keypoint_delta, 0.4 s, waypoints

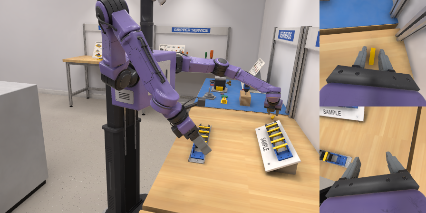R 153 376 780, 64 76 9, 13 0 -99, 75. L 724 496 1503, 36 75 56, 84 0 -54, 36. Base. Camera 537, 1 30 95, 100 -2 0

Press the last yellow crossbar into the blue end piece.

R500500500 L501518498500500500500500500 B500500500
